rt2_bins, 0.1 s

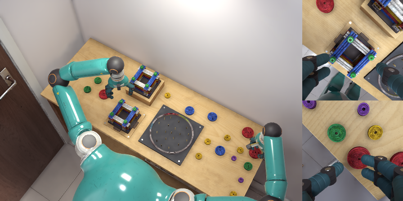R 520 -391 85, 1 0 -100, 59 81 1, 26, tips 0 -22 146, 12 21 146, -12 21 146. L 383 269 206, -1 0 -100, 63 -78 -1, 70, tips 0 44 146, 12 -43 147, -12 -42 146. Base. Camera -199 -310 1612, 39 27 -88, 54 -84 -2

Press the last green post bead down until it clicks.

1 128 128 128 128 128 128 202 128 128 128 128 128 128 128 128 128 128 128 128 128 128 128 113 128 128 128 128 128 128 128 128 128 128 128 128
